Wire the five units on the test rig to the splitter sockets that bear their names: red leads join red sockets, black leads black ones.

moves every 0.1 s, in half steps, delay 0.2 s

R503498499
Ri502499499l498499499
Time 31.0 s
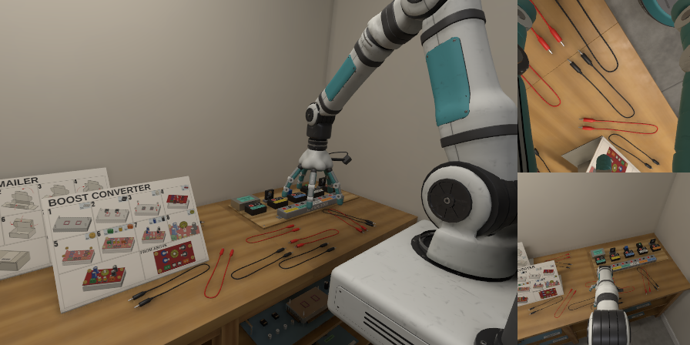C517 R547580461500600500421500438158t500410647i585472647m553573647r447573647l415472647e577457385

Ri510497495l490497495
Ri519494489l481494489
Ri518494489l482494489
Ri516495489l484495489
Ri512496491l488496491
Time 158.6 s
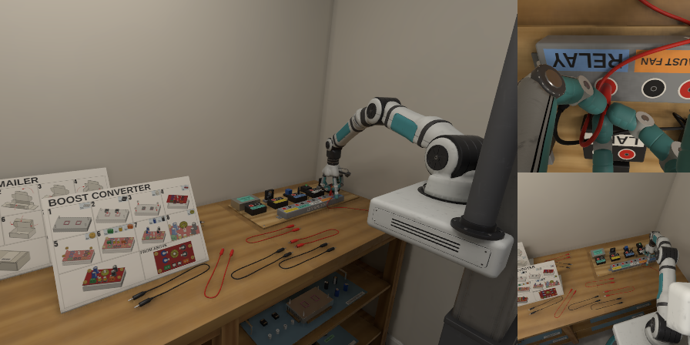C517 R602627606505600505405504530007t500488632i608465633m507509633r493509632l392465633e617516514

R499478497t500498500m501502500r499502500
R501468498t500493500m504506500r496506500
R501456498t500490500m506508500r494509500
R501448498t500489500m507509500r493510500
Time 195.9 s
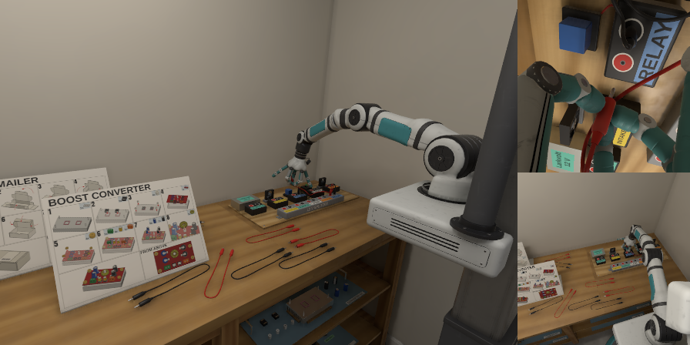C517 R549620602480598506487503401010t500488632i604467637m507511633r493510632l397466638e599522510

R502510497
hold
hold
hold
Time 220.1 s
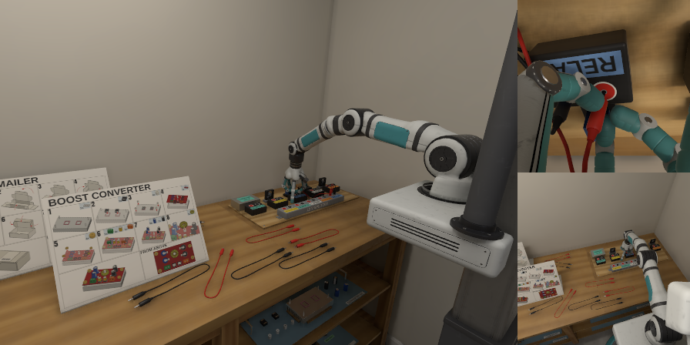C517 R552630602502599517411494546010t500486633i601467638m508511631r493511631l399467638e593526508

R499500497
hold
hold
R504498498t500503498i501500500m499499499r502497498l499500500
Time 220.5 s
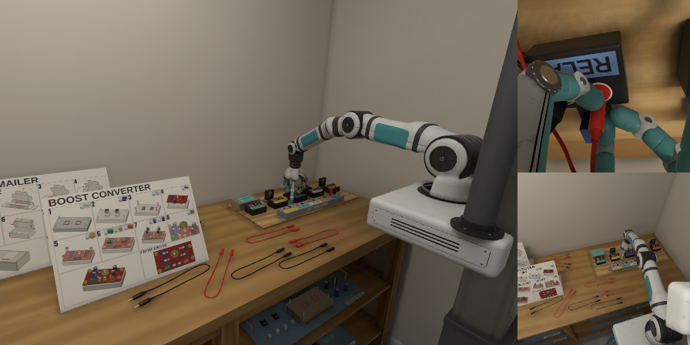C517 R551630602502599515411495546011t500486633i601467638m508511631r493511631l399467638e593528509

R505500496t500507495i500500501m496496497r504494496l500500501
R505502496t500512491i497501502m494492493r506491492l503501502
R504504498t500513490i494502504m494492493r507490491l506502504
R503506499m494493494
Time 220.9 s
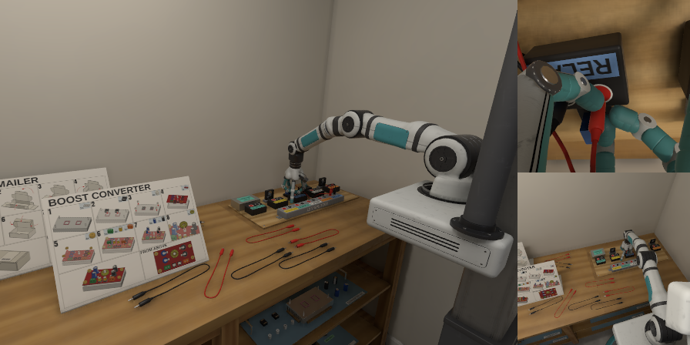C517 R551630601502599515411495546009t500487633i602467638m507509631r494511630l398467638e593528509

R501508498i494502503m495495496r505488491l506502504
R499508497i495502503l505502503
R498508499i495501503m495496496r505487490
Ri495501502
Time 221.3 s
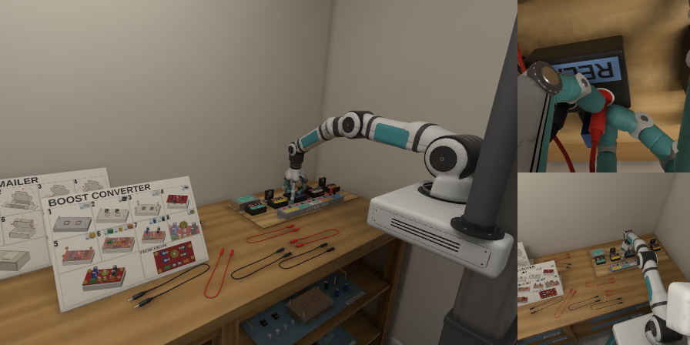C517 R552632601502599515411495546007t500488633i595469642m506506629r495511631l405469642e593528509

R501506498i497501501l502501501
hold
Ri499500500m494497496r505487489l503501501
Rt500512491m495495495
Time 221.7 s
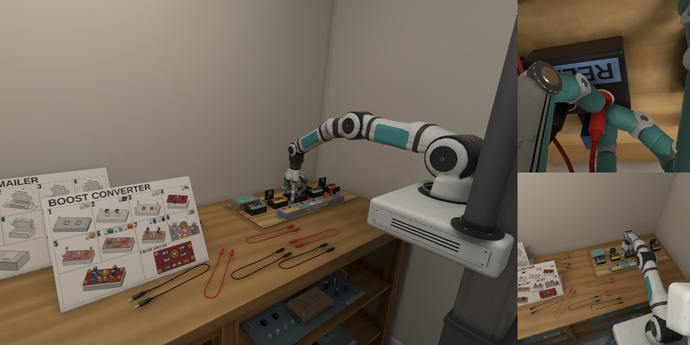C517 R552632601502599515411495546006t500487632i590471645m506506629r495511631l408470644e593529509

hold
hold
R499502497
Rt500509494m496496497r504490492
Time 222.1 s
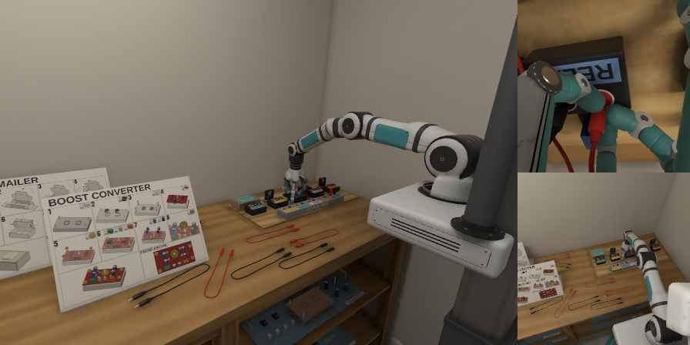C517 R552632601502599515411495546006t500487633i589471645m506506629r495511631l410471645e593529509

R501500498t500503498m498499499r501496498
Rt500499500m500501500r500501500
hold
R501500498t500499500m501501500r499501500
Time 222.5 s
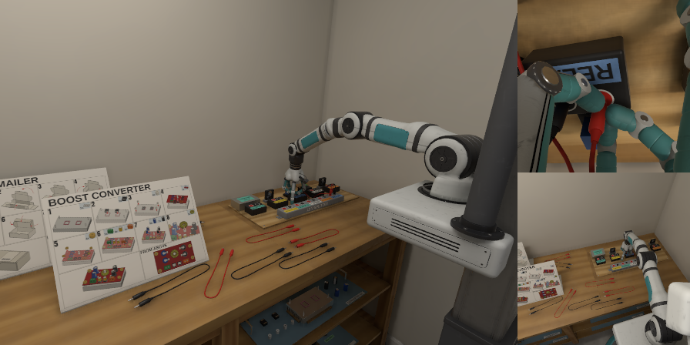C517 R552632601502599515411495546007t500487633i589471645m506506629r495511631l410471645e593529509

Rt500499500m501502500r499501500
Rt500496500i502500499m502504500r498502500l498500499
Rt500495500m502504501r498502500
Ri504499498m502504501l496499498
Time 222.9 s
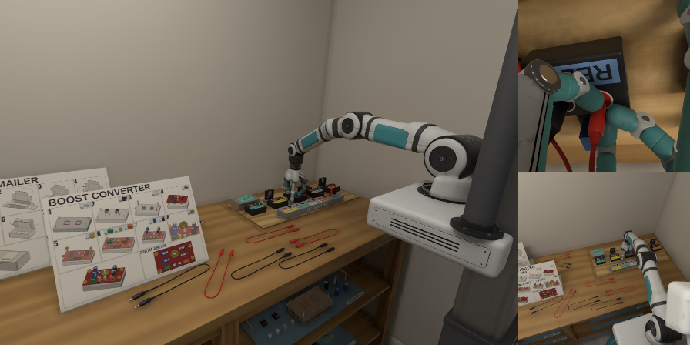C517 R552632601502599515411495546010t500486633i589471645m508507629r494513631l410471645e593529509

Ri511496494m502504502r498501501l489496494
R503496499i517494490m502504502r497501501l487495492
R504482501i515495490m501503502l487495492
R509468501t500501500i511497491m501502502l488496491
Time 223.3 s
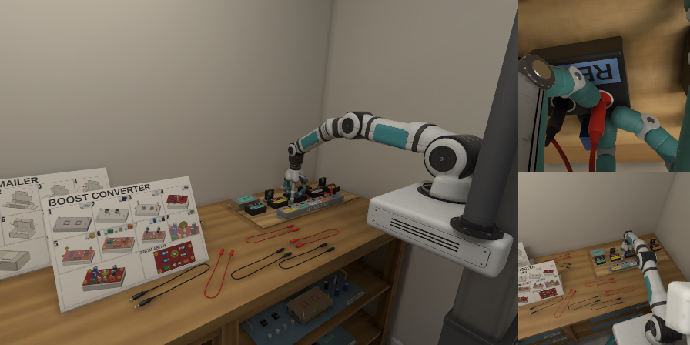C517 R552632601502599515411495546018t500481633i596469641m510512630r492514631l403469641e593529509

R509464501i507498494r499500501l491497493
R506470499m500501501l494498495
R501482498
Ri501500499
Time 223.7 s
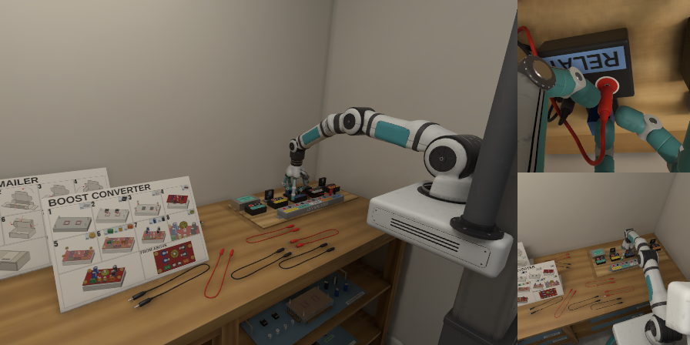C517 R553627602502599515411494546020t500482633i611464631m511514632r490515632l389464631e594525509

hold
hold
R502498501
Rt500502500m499499500r501498500
R500498500t500505500m497496500r503496500
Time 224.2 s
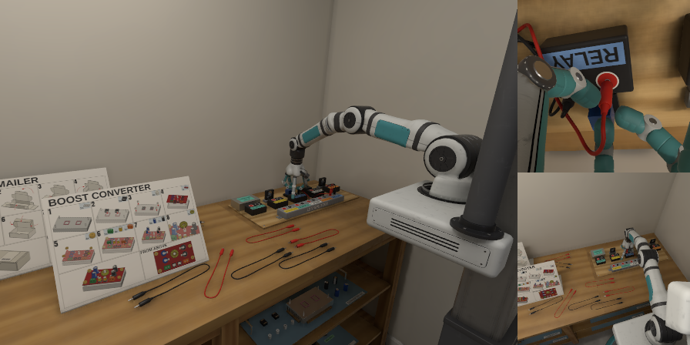C517 R553625602502599515411495546020t500482633i612464629m511514633r490515633l388463629e594524508

Rt500505500r503496500
Rt500505500m497496500r503495500
Rt500505500m497496500r503495500
Rt500505500m497496500r503495500
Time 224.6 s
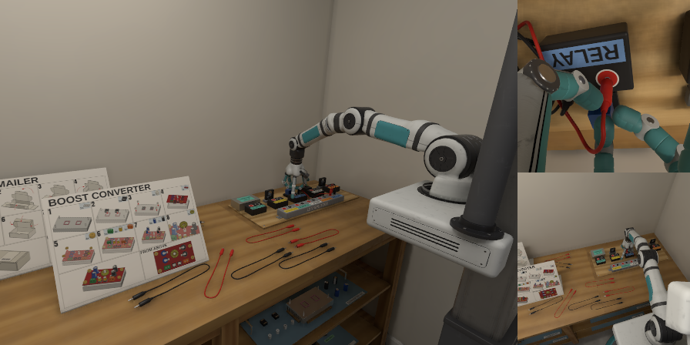C517 R552625603502599515411495546013t500486633i613464629m509512633r492512633l387463629e594525508

Rt500505500m497496500r504495500
Rt500500499m499500500r505495501
Rt500505496i499500501m497496496r503496496l501500501
Rt500506496i496501503m496495496r504496495l502501502
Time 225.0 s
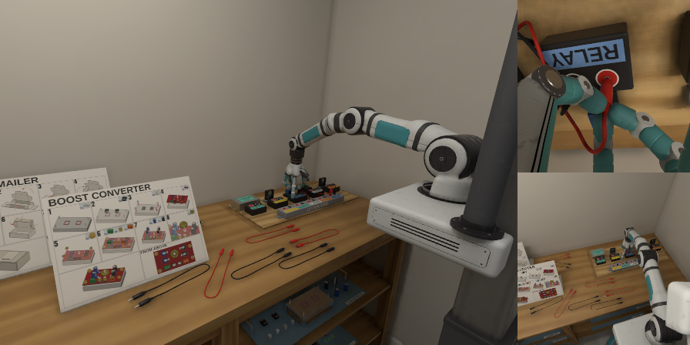C517 R552625603502599515411495546005t500490634i613464629m507509634r494508634l387463629e594525508

Ri495501504m496495496r503496495l503501503
R505502496t500507496i494502505m496494496r503496495l504501503
R504506493m495493495l504501503
R503510495t500507495i496501503r504495494l503501503
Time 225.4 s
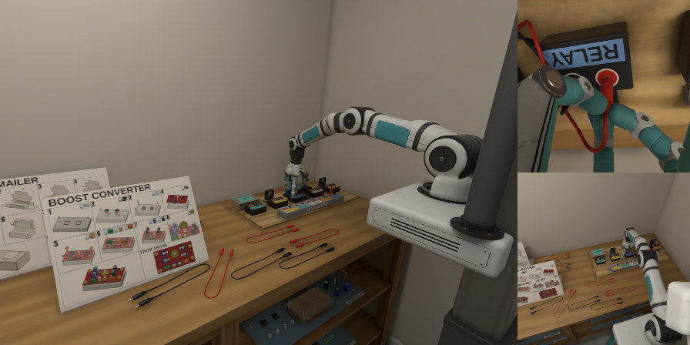C517 R552625603502599515411495546003t500491633i609464632m507509634r495507634l389464631e594525508

R502516497t500508494i496501503m495493494r504494494l505502504
R504522498i495502504m495492494r505494494l506502504
R504528498t500509494m494492494r505493493l504501503
R504532498i495502503m494491494l504501503
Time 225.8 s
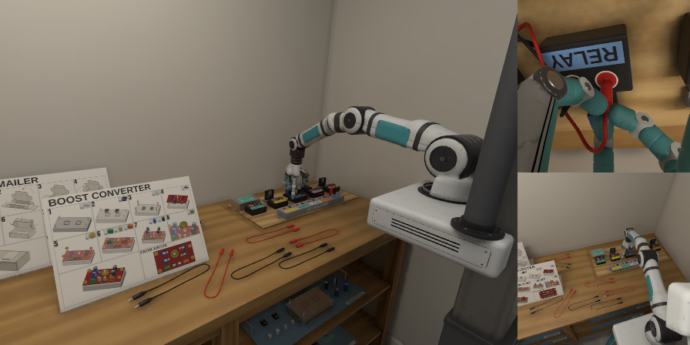C517 R552625602502599515411494546003t500491633i605466635m506509633r495507634l393465635e594525508

R502534497t500510494i496501503m494491494l504502503
Rt500510493i496501502m493490493r506492493l504501503
R502534497
Rt500511493i497501502r506492492l502501501
